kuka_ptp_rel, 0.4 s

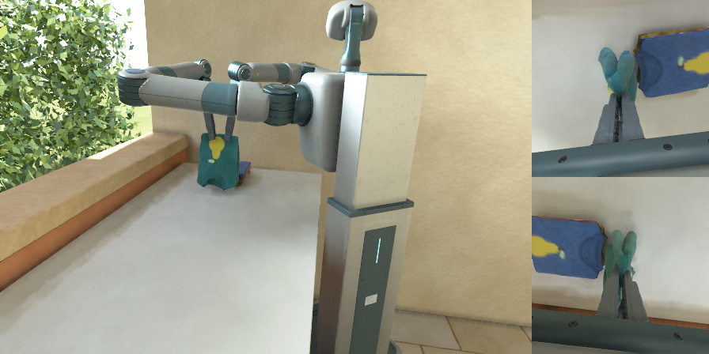R joints 100 -17 -86 91 -89 85 -128, 423 286 1028, 10 15 -98, -83 56 0, 7. L joints 101 68 -89 122 109 -94 -69, 456 339 1030, -10 -15 -98, 83 -55 -1, 7. Torso joints 689. Base. Camera -919 716 1339, 87 -39 -32, -40 -92 3

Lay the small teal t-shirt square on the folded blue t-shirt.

R: PTP_REL {A1 -1.41, A2 2.78, A3 -0.14, A4 -0.49, A5 0.17, A6 -0.72, A7 -3.57}
R: GRIP(5.5)
L: PTP_REL {A1 -1.04, A2 -4.08, A3 -0.50, A4 -3.29, A5 -1.16, A6 0.06, A7 1.33}
L: GRIP(5.8)
